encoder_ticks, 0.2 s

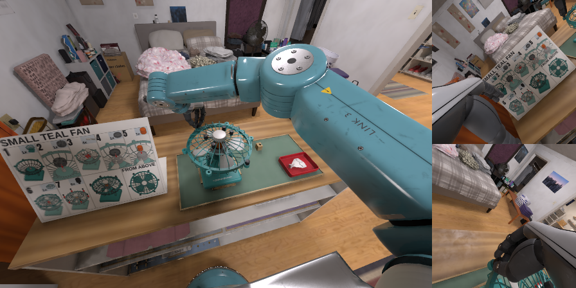R joints 110 -2 -111 65 71 -93 114, 615 -58 201, 6 -7 -100, 66 -75 9, 4, tips 15 37 123, 25 56 125, 6 56 125. L joints -6 64 69 138 89 -111 24, 300 426 317, 0 0 -100, -100 0 0, 96, tips 15 12 123, 21 -106 124, 4 -106 125. Torso joints 273. Base. Head -14 46. Camera 160 -20 550, 68 -17 -72, -25 -97 0
3305,2028,786,2786,2856,986,3348,4,15,37,123,25,56,125,6,56,125,1984,2771,2829,3615,3063,783,2325,96,15,12,123,21,-106,124,4,-106,125,273,0,0,2048,1885,2569

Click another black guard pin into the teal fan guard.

3299,2025,785,2782,2854,990,3348,0,16,49,119,23,48,122,6,49,122,1984,2772,2828,3614,3062,783,2324,96,15,12,123,21,-106,124,4,-106,125,273,0,0,2048,1885,2569
